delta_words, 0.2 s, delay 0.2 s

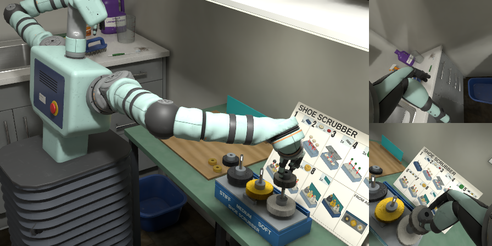R 291 651 1011, -13 98 16, 78 0 62, 14, tips 13 20 104, 12 57 105, 6 37 53. L -369 519 1930, 0 100 0, -19 0 -98, 81, tips 13 10 103, 18 -89 104, 3 -90 105. Base. Camera 862, 1 45 89, 100 -2 0

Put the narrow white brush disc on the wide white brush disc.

R down 15 close 14t501520494i504480493m500500500 L right 0
